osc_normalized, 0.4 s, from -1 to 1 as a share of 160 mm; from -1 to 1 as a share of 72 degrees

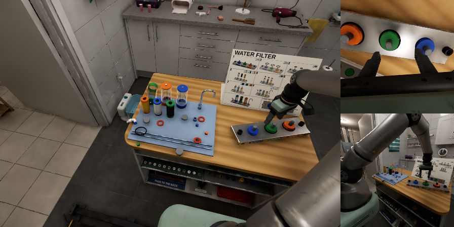R 574 -194 107, -2 0 -100, -60 80 1, 69. Base. Camera 8 167 713, 63 14 -77, 22 -98 0

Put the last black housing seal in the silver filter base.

[-0.123, 0.552, 0.031, -0.010, 0.026, -0.077, -0.25, 0.000, 0.000, 0.000]
